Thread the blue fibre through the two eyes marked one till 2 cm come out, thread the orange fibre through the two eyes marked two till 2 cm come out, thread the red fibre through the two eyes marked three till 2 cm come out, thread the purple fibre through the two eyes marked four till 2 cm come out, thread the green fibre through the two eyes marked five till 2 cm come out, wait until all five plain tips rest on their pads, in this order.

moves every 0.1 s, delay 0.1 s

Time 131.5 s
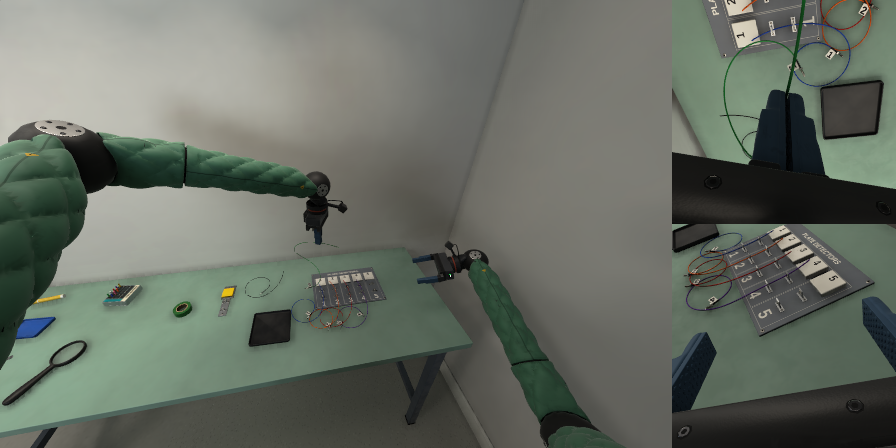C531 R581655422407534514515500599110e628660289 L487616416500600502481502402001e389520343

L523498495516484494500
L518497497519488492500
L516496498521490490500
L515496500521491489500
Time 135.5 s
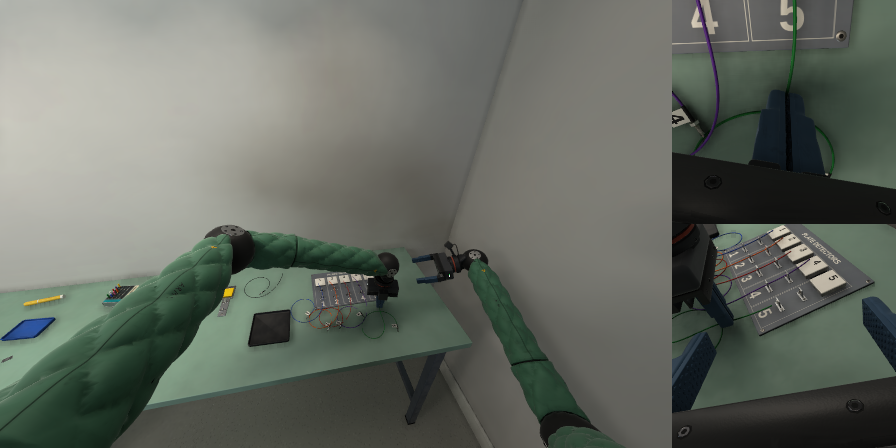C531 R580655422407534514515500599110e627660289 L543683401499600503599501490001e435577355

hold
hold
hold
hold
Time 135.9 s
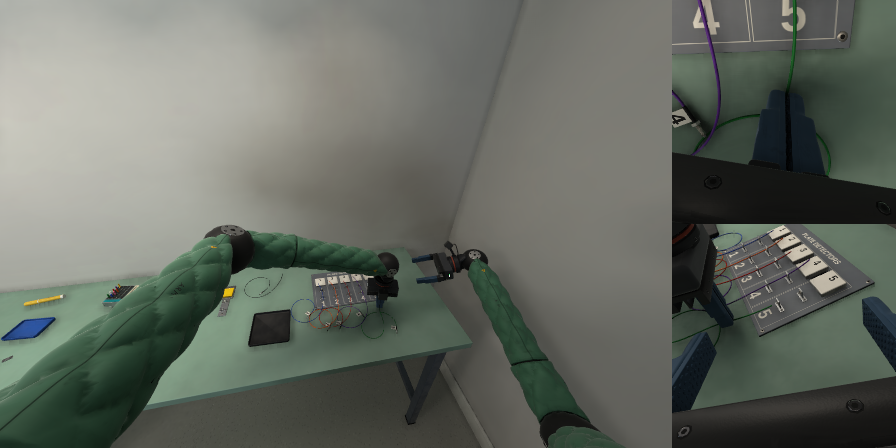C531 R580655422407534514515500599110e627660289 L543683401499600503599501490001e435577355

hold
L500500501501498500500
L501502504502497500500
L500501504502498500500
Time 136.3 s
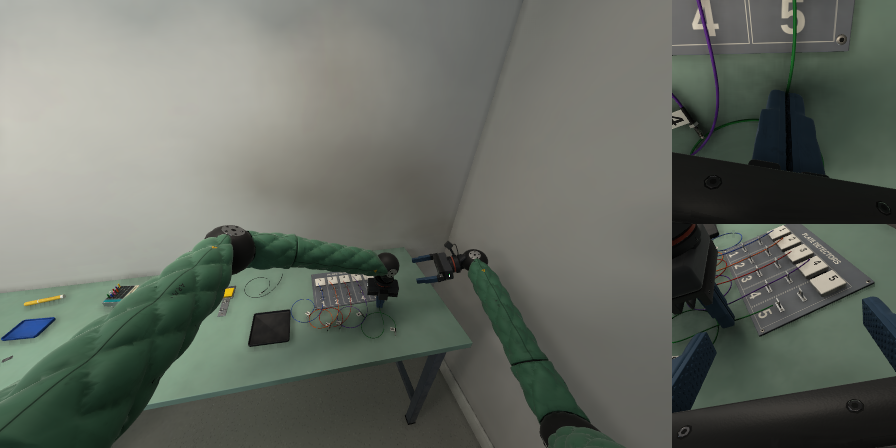C531 R580655422407534514515500599110e627660289 L544683402499600504600501492001e436577355

L499499503
L498498503
L498498503
L498498504
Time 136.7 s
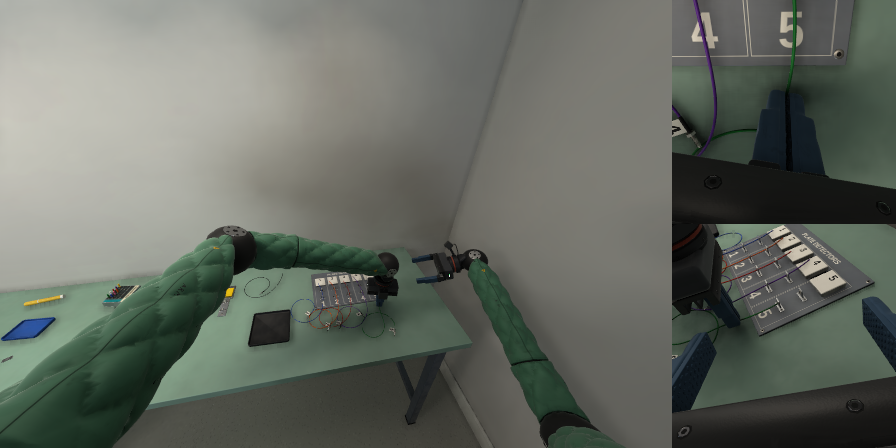C531 R580655422407534514515500599110e627660289 L543684404499600505600501493001e436577355

L498498505
hold
hold
hold
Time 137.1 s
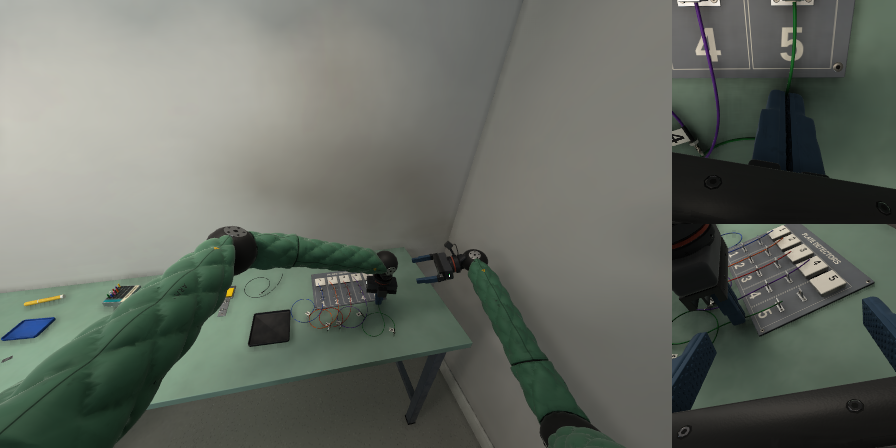C531 R580655422407534514515500599110e627660289 L543683406499600505600501493001e437577355

hold
L497498503499500500500
L496498508498500500500
L496499509
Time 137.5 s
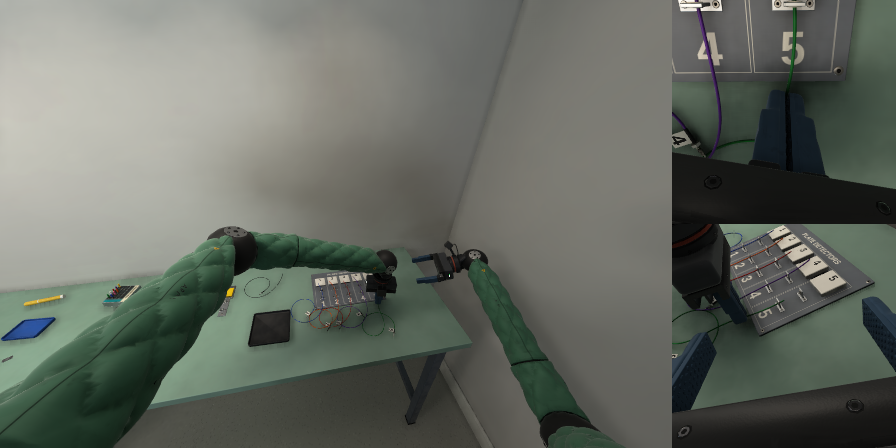C531 R580655422407534514515500599110e627660289 L542683407499600504600502493001e437578355

L497499509
L498498508
L499498505
L499498502
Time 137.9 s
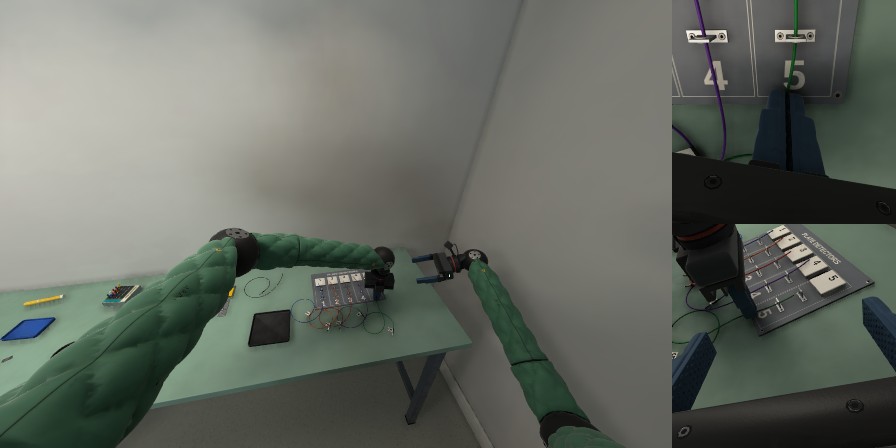C531 R580655422407534514515500599110e627660289 L542684411499600503600501493001e438579355

hold
hold
hold
L499498501498500499500
L499498503496499499500
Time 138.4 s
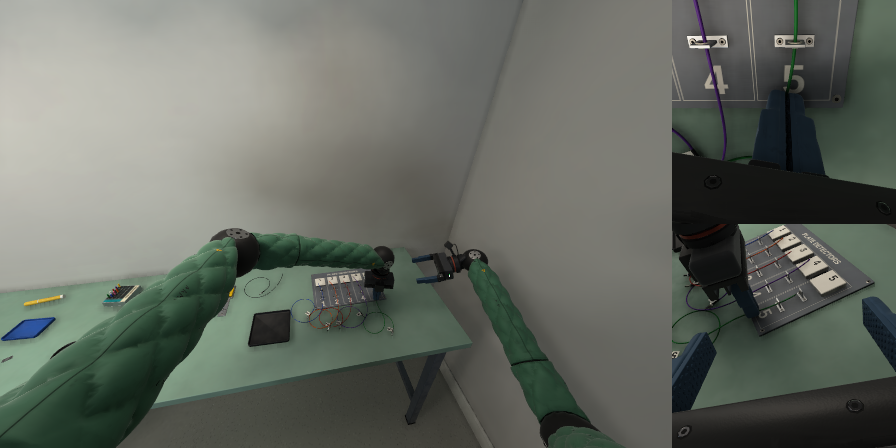C531 R580655422407534514515500599110e627660289 L542683411499600503600501493001e438579355

L499498504
L499497506499499500500
L499498507501497500500
L499498508502495500500
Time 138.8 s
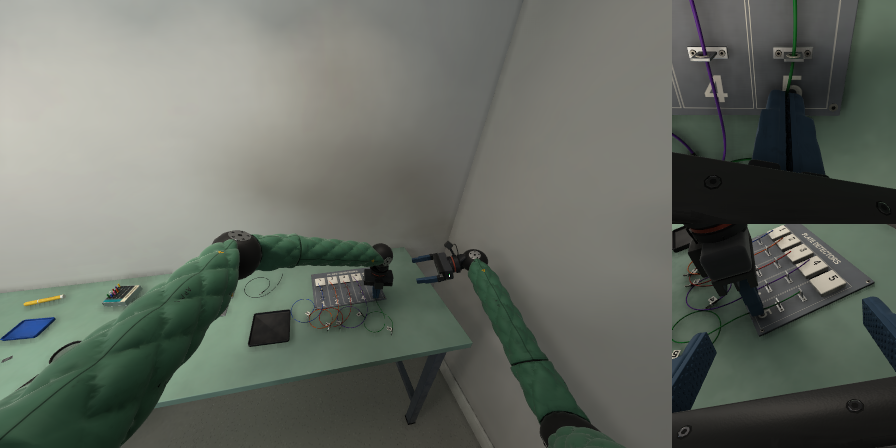C531 R580655422407534514515500599110e627660289 L542683414500600499600500494001e439580354

L499498508500495500500
L499498507499496500500
hold
hold
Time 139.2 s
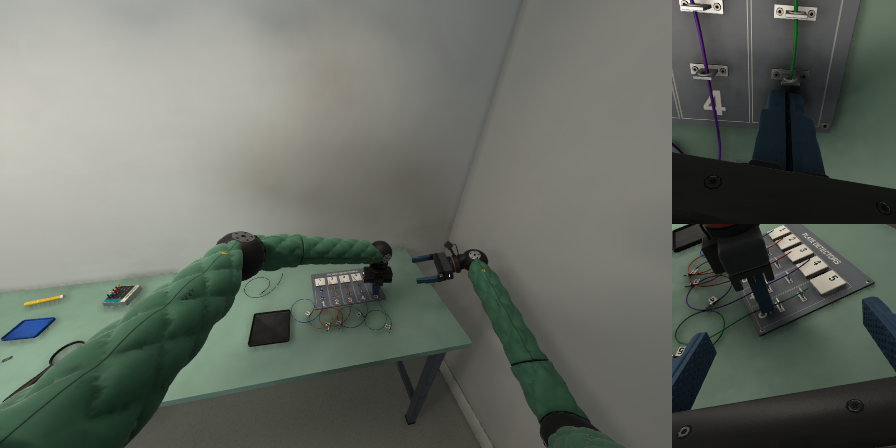C531 R580655422407534514515500599110e627660289 L542683418500600499600500501001e442581354

hold
hold
hold
hold
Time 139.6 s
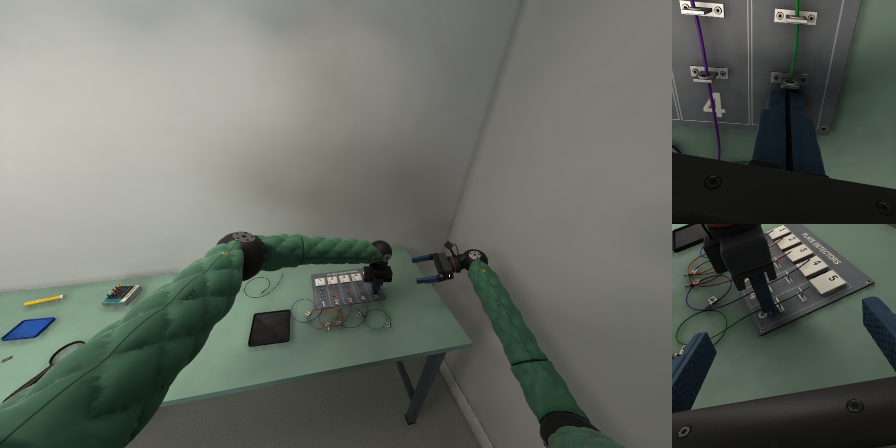C531 R580655422407534514515500599110e627660289 L542683418500600499600500501001e442581354

L499498499500500500523
hold
hold
hold
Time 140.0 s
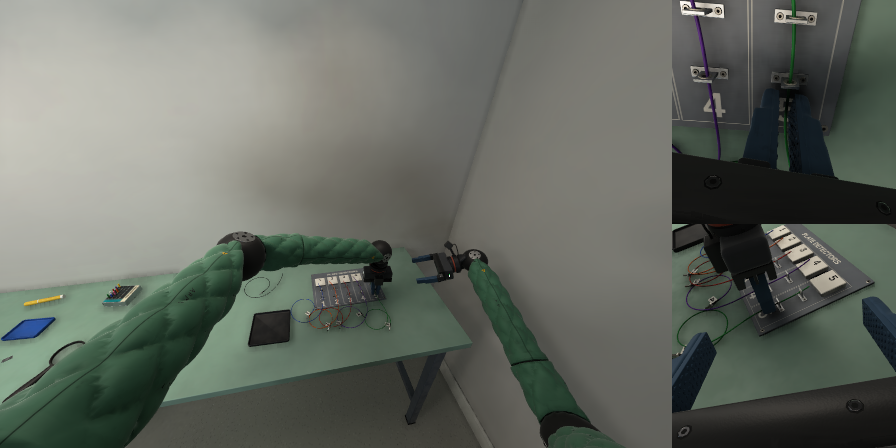C531 R580655422407534514515500599110e627660289 L542683418500600499600500501020e442581354

hold
hold
hold
hold
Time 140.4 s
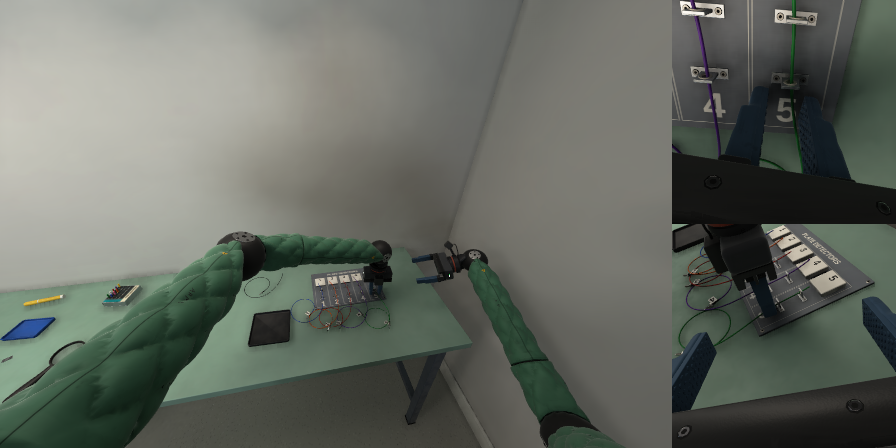C531 R580655422407534514515500599110e627660289 L542683418500600499600500501024e442581354

hold
hold
hold
hold
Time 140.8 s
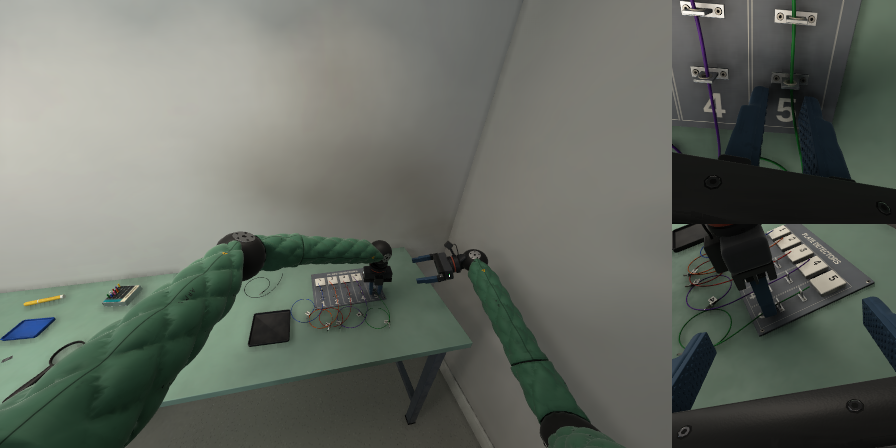C531 R580655422407534514515500599110e627660289 L542683418500600499600501501024e442581354

L502499496501493500496
L505500493501487500492
L506501490501485500500
L506501489501484500496
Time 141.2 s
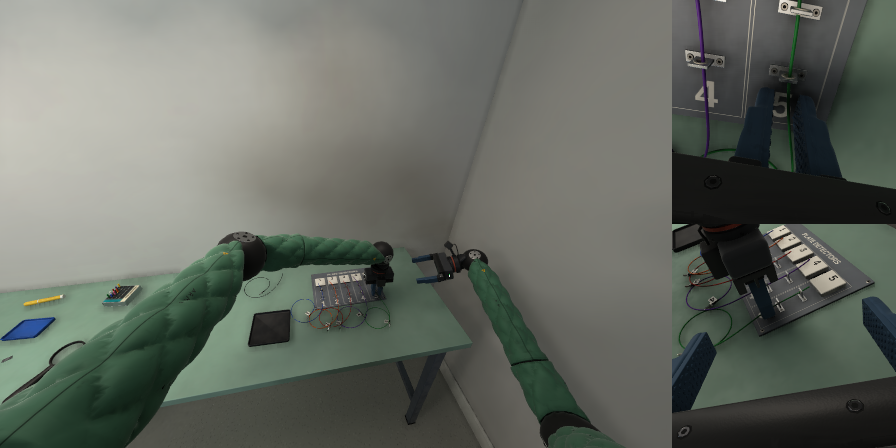C531 R580655422407534514515500599110e627660289 L543684416500600500599500514016e442581354

L505500489500485500500
L504500490500486500500
L502499492500490500500
L501499495500494500500
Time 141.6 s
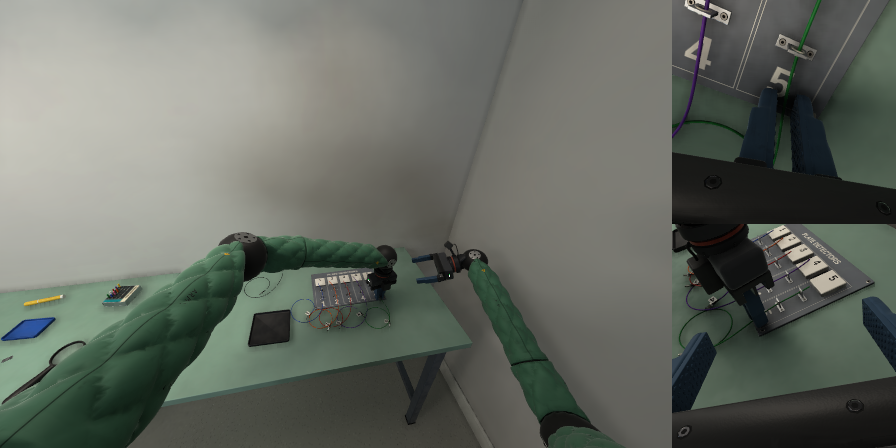C531 R580655422407534514515500599110e627660289 L545685412499600500594500535012e442581354

L500498497
hold
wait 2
L499498499500500500497
hold
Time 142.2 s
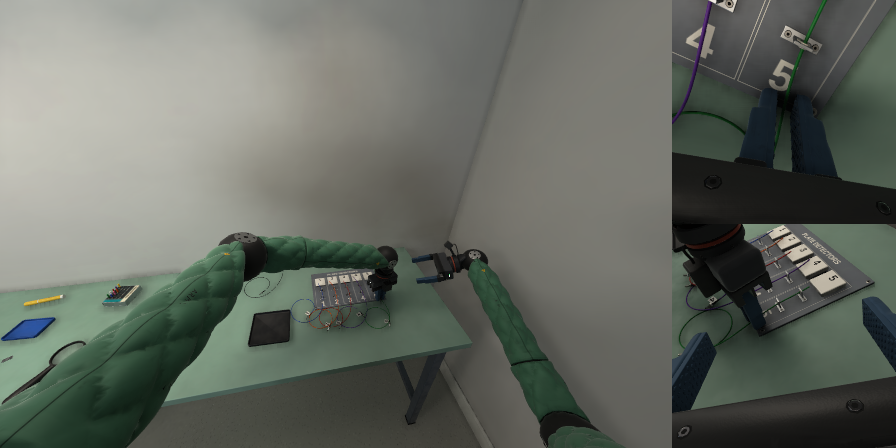C531 R580655422407534514515500599110e627660289 L546685412499600500592501538012e442581354

hold
L499499499500500500497
hold
L499498498500500500497
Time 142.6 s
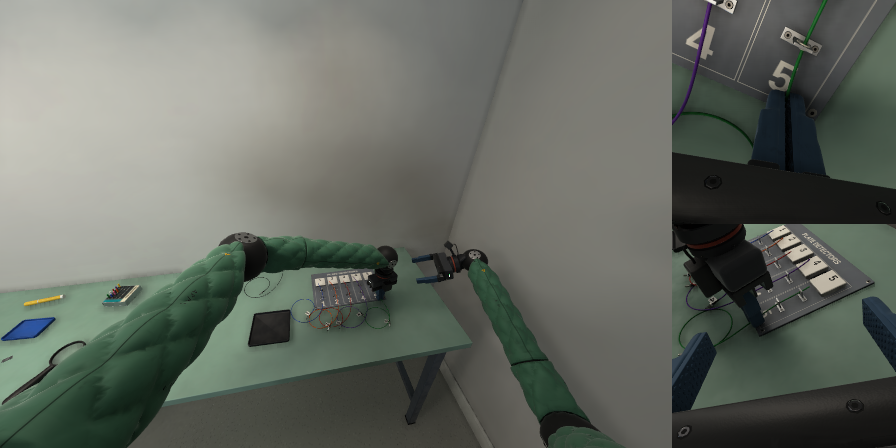C531 R580655422407534514515500599110e627660289 L546685412499600500592501538002e443581354

hold
hold
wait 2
L499498499501500499512
hold
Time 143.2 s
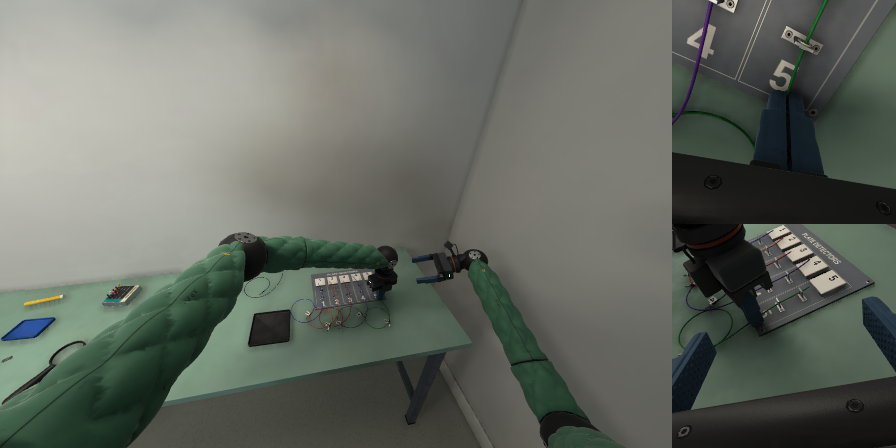C531 R580655422407534514515500599110e627660289 L546685412499600500592501538000e442581354

L499498499500500500500
hold
hold
hold
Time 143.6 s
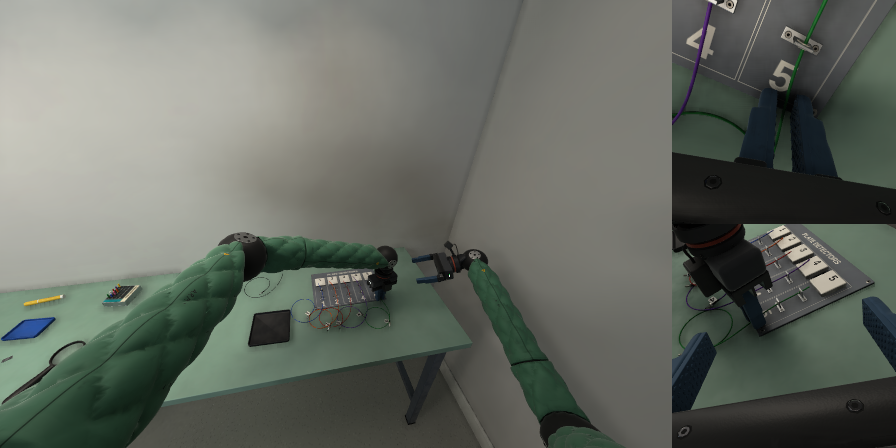C531 R580655422407534514515500599110e627660289 L546685412500600500592500538012e442581354

L499498499500500500497
hold
hold
L499499498500500500497
hold
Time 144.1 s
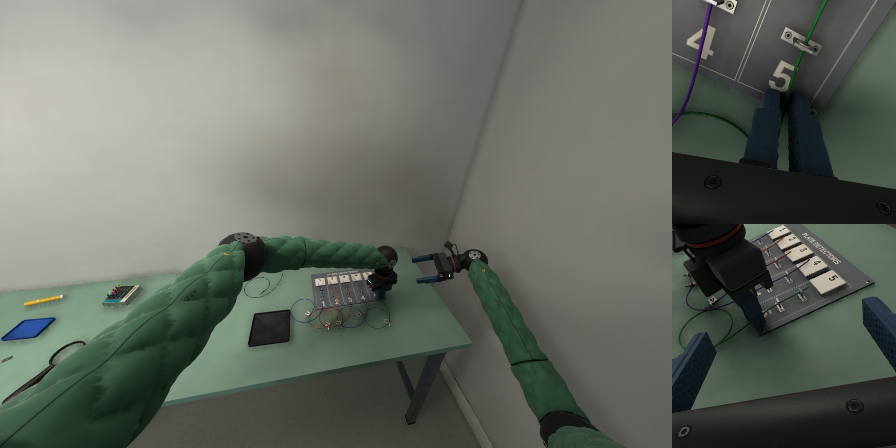C531 R580655422407534514515500599110e627660289 L546685412500600500592500538003e442581354

L499498499500500500497
hold
hold
hold
L500498498501500500511
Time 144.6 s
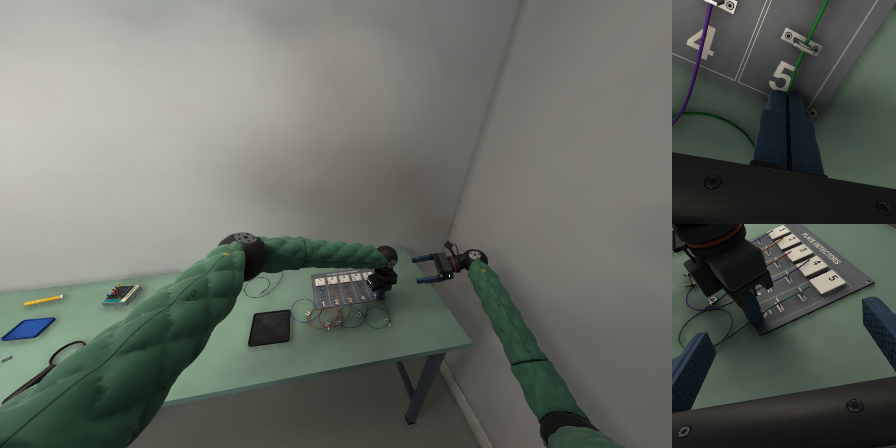C531 R580655422407534514515500599110e627660289 L546685412500600500592501538000e442582354

hold
hold
hold
hold
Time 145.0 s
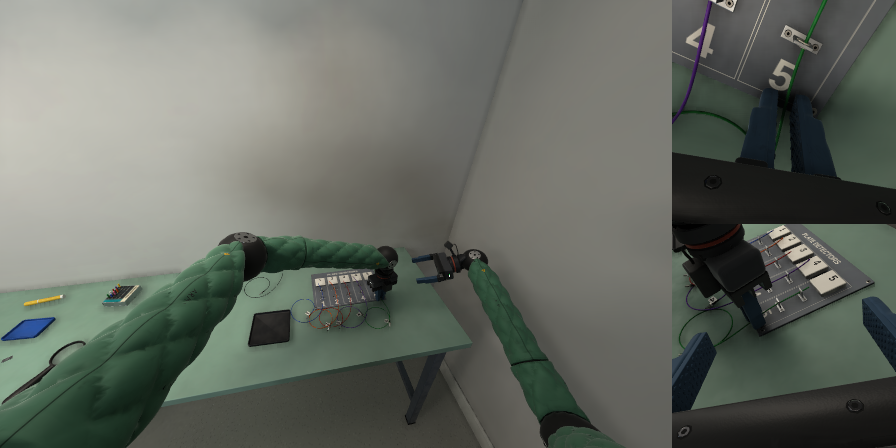C531 R580655422407534514515500599110e627660289 L546685412499600500592500538011e442581354

hold
L499499499500500500497
hold
hold
L499498499500500500497
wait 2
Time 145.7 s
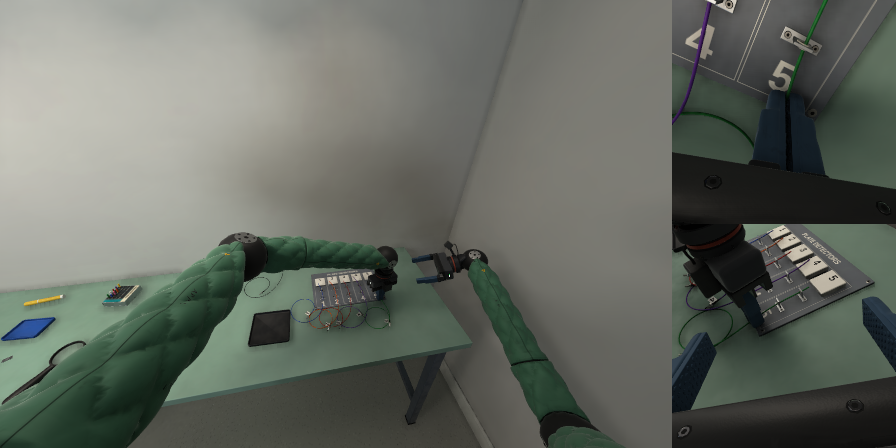C531 R580655422407534514515500599110e627660289 L546685412499600500592501538001e442582354

L499498498
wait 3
L498498502500502500500
L496497504500504500500
L495497506500506500500
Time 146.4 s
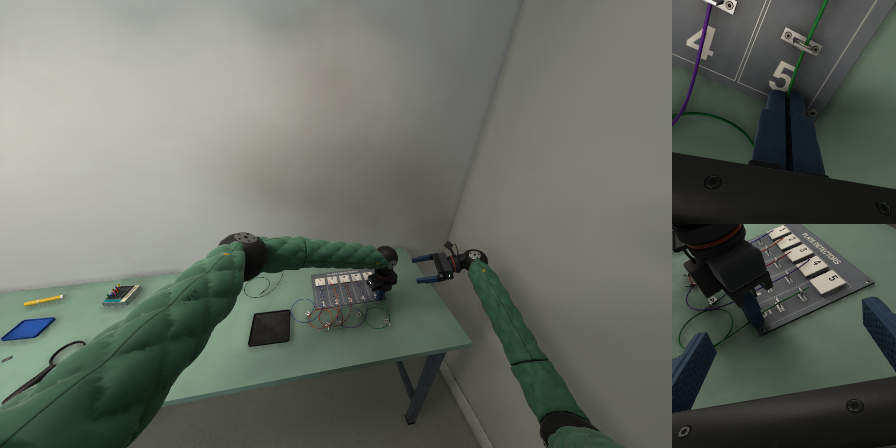C531 R580655422407534514515500599110e627660289 L546685412499600500593501537001e443582354

L494497508500508500500
L494497508500509499500
L494497508500509499500
L496497506500508500500
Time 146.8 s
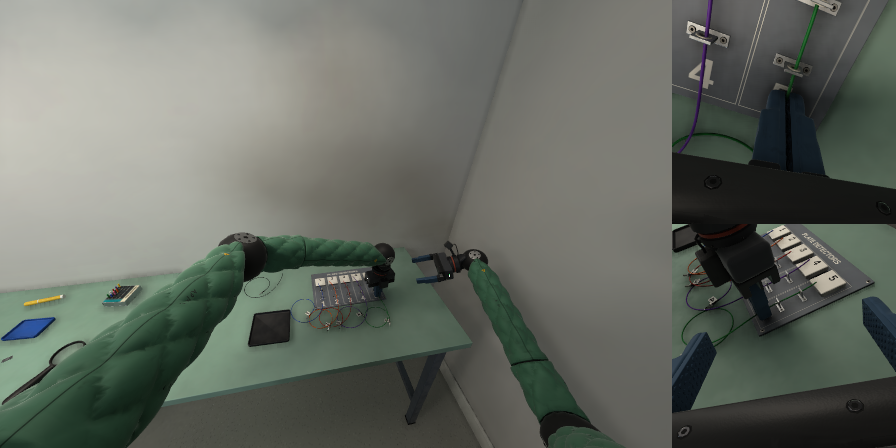C531 R580655422407534514515500599110e627660289 L543684416500600500596500527001e442582354

L498497503501506500500
L499498501501503500500
hold
hold
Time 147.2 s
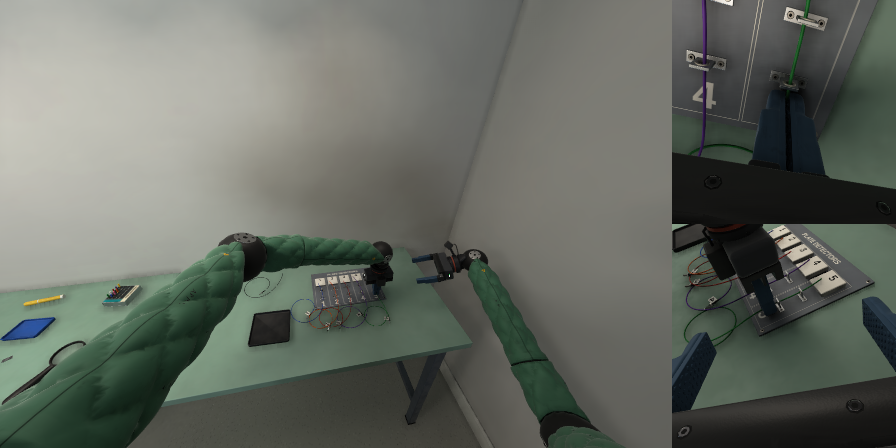C531 R580655422407534514515500599110e627660289 L543684418500600500598500518001e442582354

hold
hold
hold
hold
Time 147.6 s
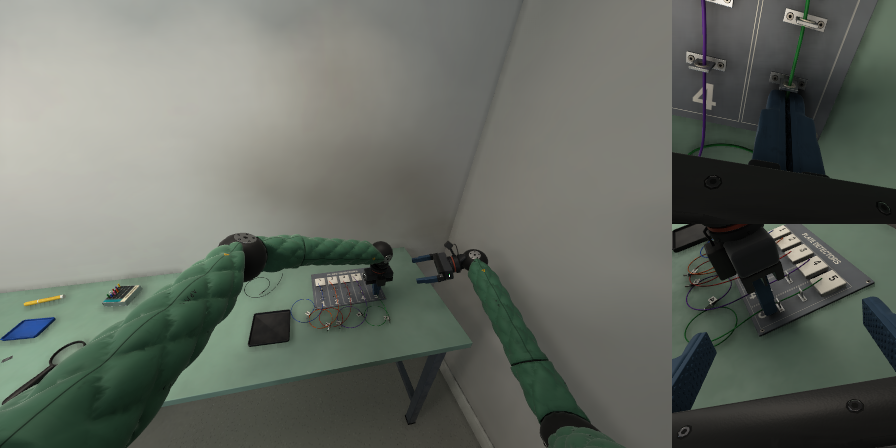C531 R580655422407534514515500599110e627660289 L543684418500600500598500518001e442582354

L499497499500500500517
hold
hold
hold
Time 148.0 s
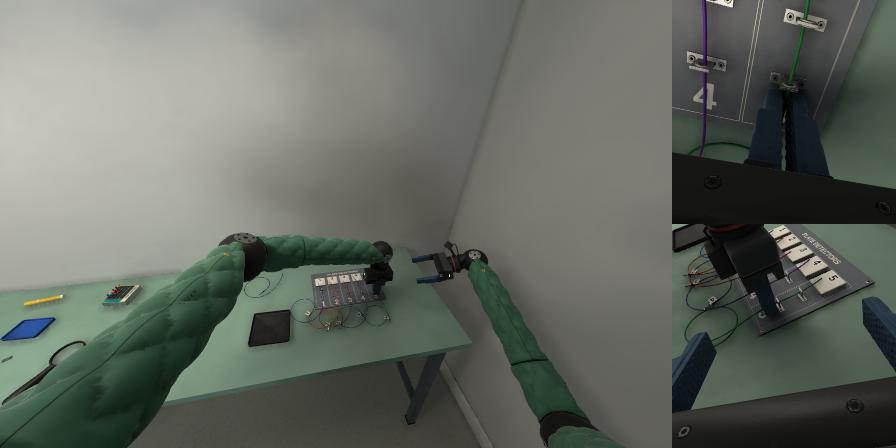C531 R580655422407534514515500599110e627660289 L543684418500600500598500518016e442582354

hold
hold
hold
hold
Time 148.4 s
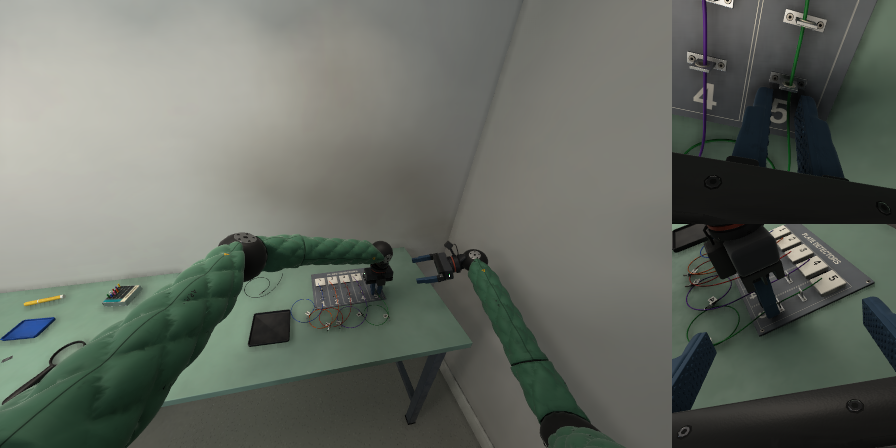C531 R580655422407534514515500599110e627660289 L543684418500600500598500518018e442582354

hold
hold
R492492497500501499500 L499488498
R483485496499502498500 L499476498500500500512
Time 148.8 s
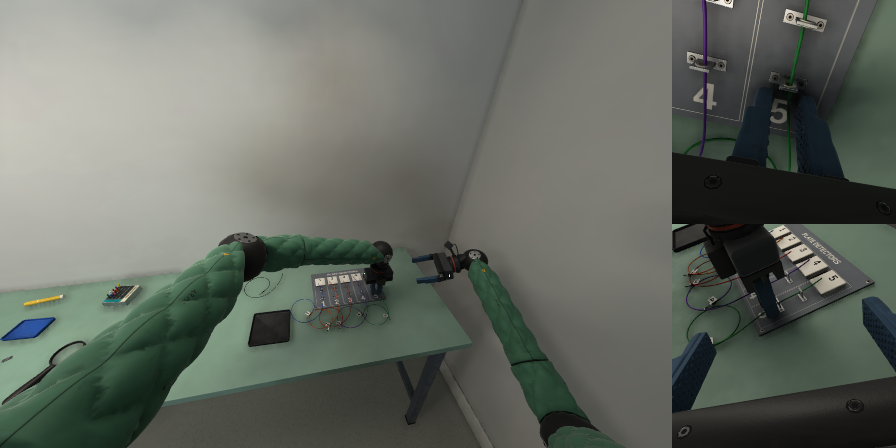C531 R580655422407534514515500599110e627660289 L543684418500600500598500518018e442582354

R474478495498505496500 L499463499501500500500e500482502
R469473495497509494500 L498453499503501499500e496474504
R468473494497512492500 L497449499505502498500
R470474495498513491500e500499503 L496449499508503497500
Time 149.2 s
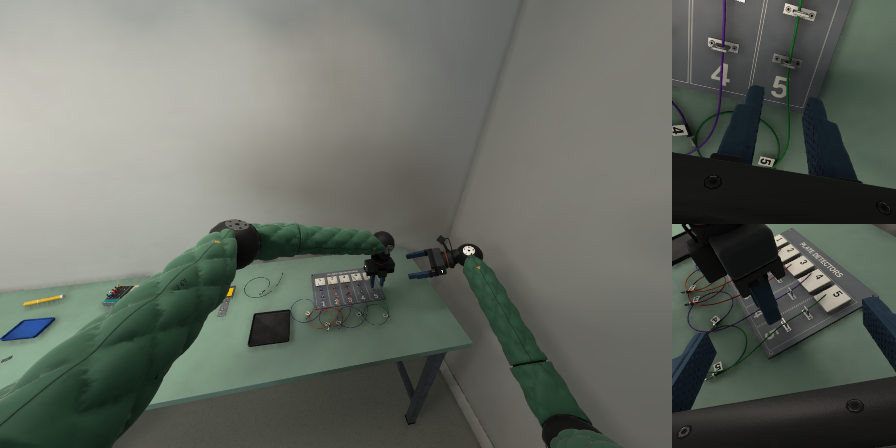C531 R570647421411540520523502597110e628660287 L542670418500600502598499518030e438571356

R471474496499513492500 L493450499511504497500
R470474496499514492500 L490450499512505497500
R469473496499514493500 L486452497514505496500
R468472495499512495500e489500515 L482454495516505496500
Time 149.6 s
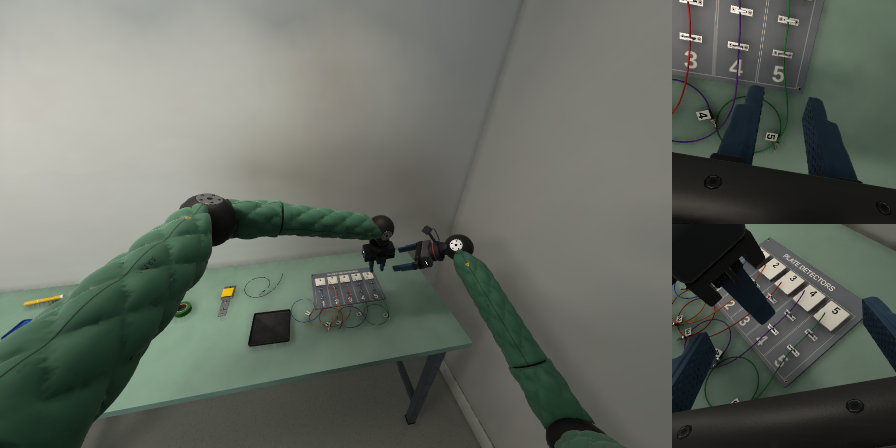C531 R557637419422552536542501591110e629659288 L540648418505598517599493511030e427556357

R473476495499508498500 L475459493516505496500
R480482496499504499500 L470465491515505496500
R489490497 L464475489515504497500
L459483486516504497500
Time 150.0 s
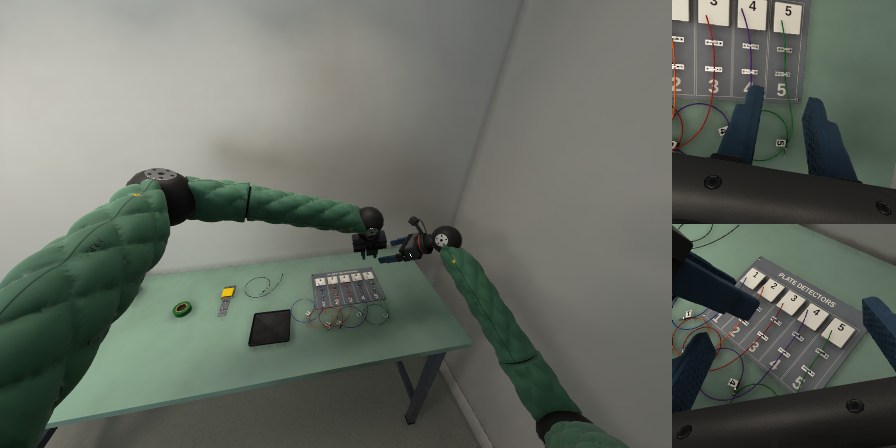C531 R547628418430556544553500585110e627659292 L532632417512592537599486502030e409542353

L457491484515504497500e454498485
L454495484513504498500e454502483
L454497484510503499500e456506482
L455498483508503499500e456506480
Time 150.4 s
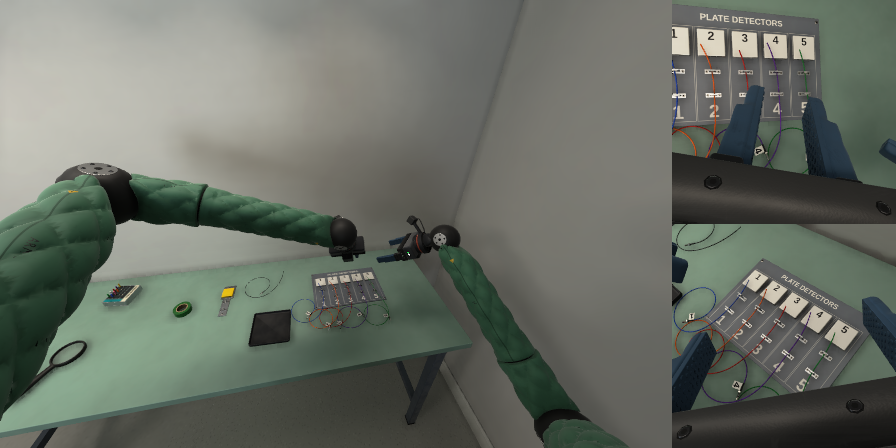C531 R546627418430556544554500584110e627659293 L512626410520580557598482491030e387538346

L464498486505502500500e468504484
L474499489e480503489
L488499494
L496499498
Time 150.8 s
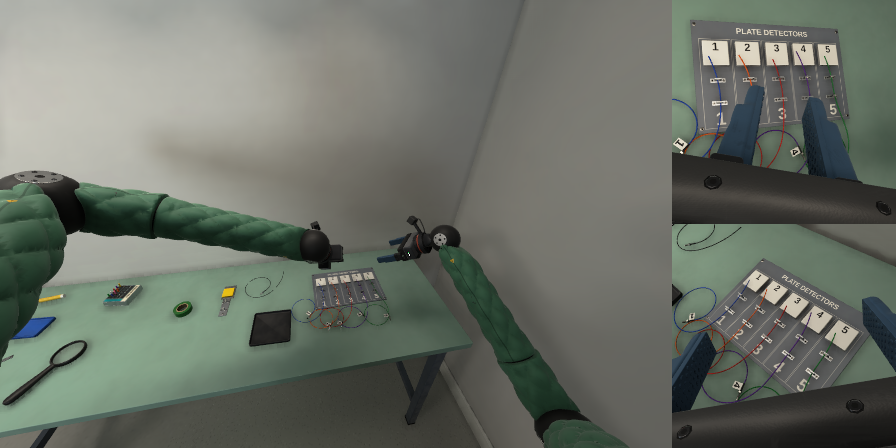C531 R546627418430556544554500584110e628659293 L498626405522574563598482487030e372539339

hold
hold
hold
hold
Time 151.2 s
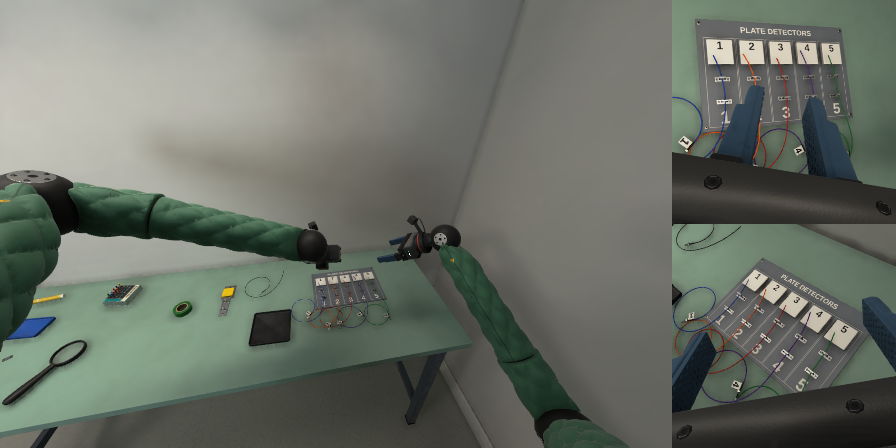C531 R546627418430556544554500584110e627659293 L496626405522575563598483487030e370539338

L498498498
R499498498
hold
hold
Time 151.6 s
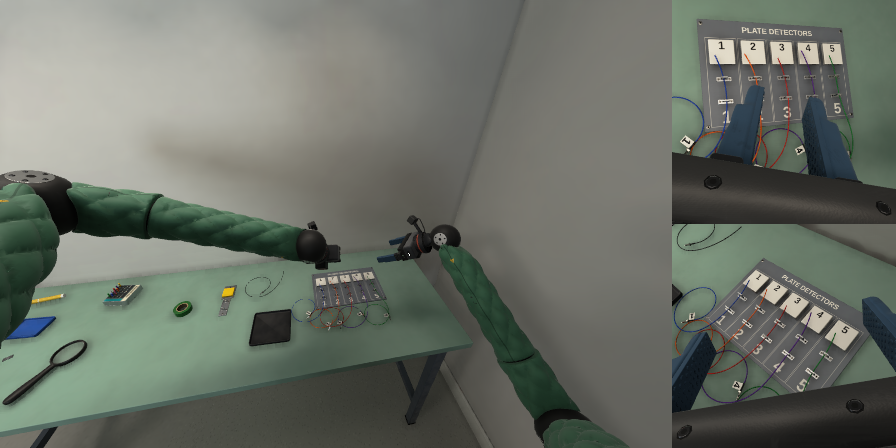C531 R546626418430556544554500584110e627659293 L495626405522575563598482487030e370539338

hold
hold
hold
hold
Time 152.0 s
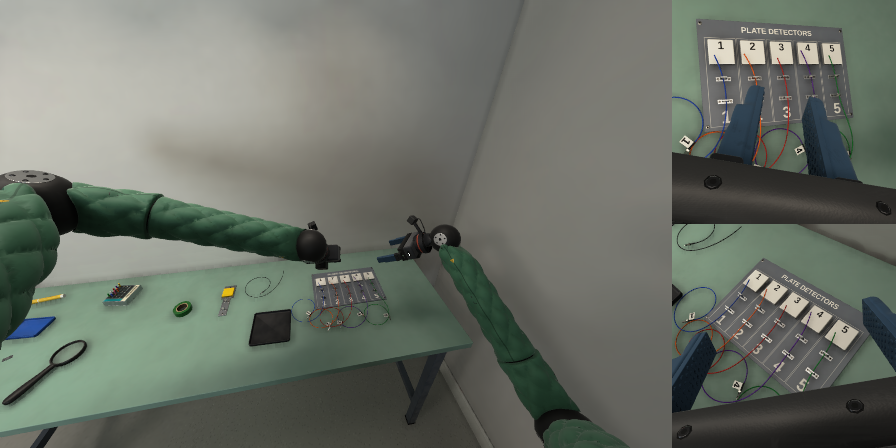C531 R546626418430556544554500584110e627659293 L496626405522575563598483487030e370539338

hold
hold
hold
hold
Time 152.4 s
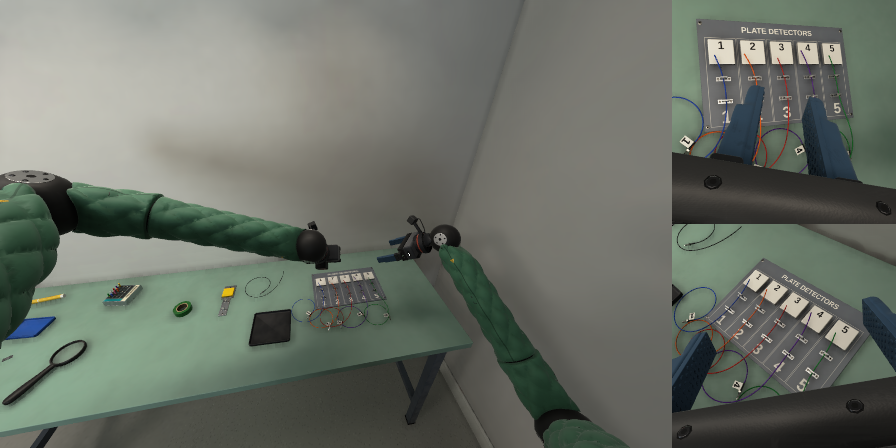C531 R546626418430556544554500584110e627659293 L496626405522575563598482487030e370539338

hold
hold
hold
hold
